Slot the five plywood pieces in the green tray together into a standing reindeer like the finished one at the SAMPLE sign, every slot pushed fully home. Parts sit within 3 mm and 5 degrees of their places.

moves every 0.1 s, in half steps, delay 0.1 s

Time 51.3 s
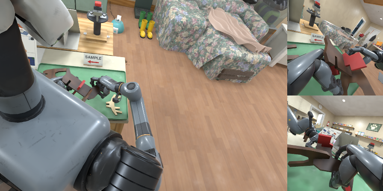C550 R482695400448585506438457566020t515520608i526573608m506540568r487538563e541659299 L459696393586545474478486403036t517490613i527418614m506456575r487460567e356635326

R500498500e492480500 Le509492495
Re494488502
hold
R502498499 Li500500499
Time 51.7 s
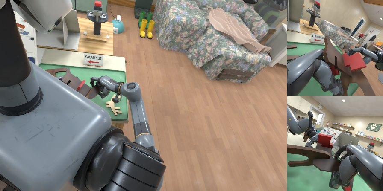C550 R482695400448585506438457566020t515520608i526573608m506540568r487538563e539656299 L459696394586545474478486403036t517490613i527418615m506456575r487460567e358634325

hold
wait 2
L484490502i500501500
R501496502 L469478507502502501500
R505484509 L460462505508502506500
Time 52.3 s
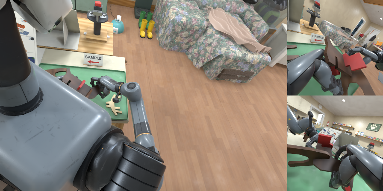C550 R483695400448585506438457566020t515520608i526573608m506540568r487538563e540656299 L457695394586545474478486403036t517490613i527418614m506456575r487460567e356631325

R512470520 L455446504513502509500
R518458528 L453430503515502508500
R521456536 L451418503517502508500i500499500
R525478543 L454416507520504511500
